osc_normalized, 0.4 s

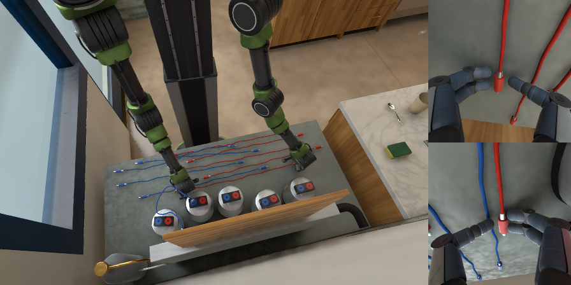R 336 -139 3, 9 -17 -98, 99 11 7, 19, tips 0 -17 128, 12 19 131, -12 19 131. L 278 509 2, 4 19 -98, -99 -11 -6, 25, tips 0 22 129, 12 -21 130, -12 -21 131. Base. Camera 717 23 1250, -46 4 -89, 14 99 -3

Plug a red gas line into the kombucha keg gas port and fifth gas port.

[0.000, 0.000, 0.000, 0.000, 0.000, 0.000, 0.84, 0.000, 0.070, -0.007, 0.000, -0.057, 0.000, 0.000, 0.000, 0.000, 0.000, 0.000, 0.000, 0.000, 0.000, 0.000, 0.81, 0.000, -0.043, 0.002, 0.000, 0.053, 0.001, 0.000, 0.055, -0.001, 0.000, 0.000, 0.000]
